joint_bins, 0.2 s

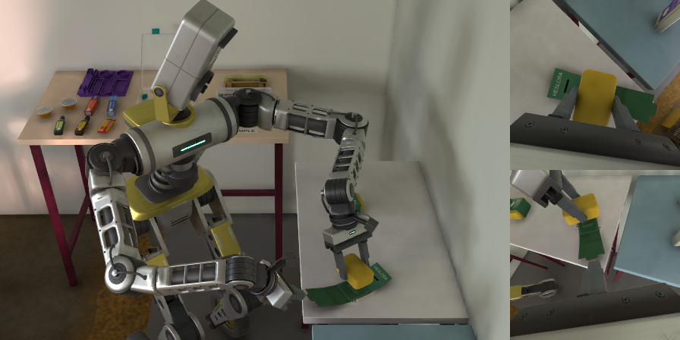R joints 60 20 -49 78 -98 74 -38, 544 8 857, 11 70 -71, 99 -16 0, 0. L joints 82 41 -83 95 -113 77 49, 557 176 846, 40 -4 -91, -11 -99 0, 58. Torso joints 300. Base. Camera 1310 -656 1992, -65 46 -60, 59 80 -2

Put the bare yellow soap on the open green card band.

128 128 128 128 128 128 128 0 124 125 126 122 127 121 118 120 128 128 128 128
